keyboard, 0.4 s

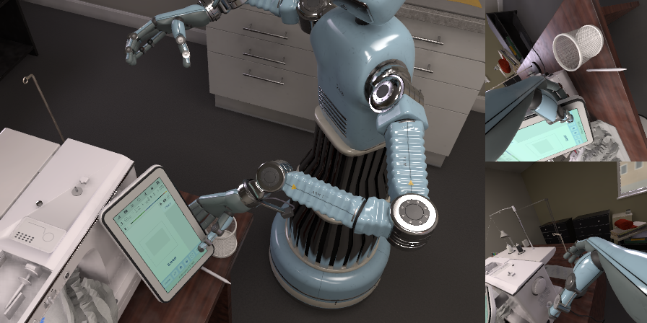R -193 761 950, -7 58 -81, -100 0 9, 108, tips 16 23 126, 25 155 127, 7 155 127, -11 156 122, -28 156 103. L -95 1023 610, -40 31 -86, 65 -56 -51, 12, tips 16 -79 125, 25 -107 127, 7 -108 127, -11 -108 122, -28 -108 106. Camera 1947, 0 77 64, 100 0 0

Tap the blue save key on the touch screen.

L> d5 r2 w11 z4 thumb 0 5 1 index 0 -4 1 middle 0 -3 1 ring 0 -2 0 little 0 -1 0
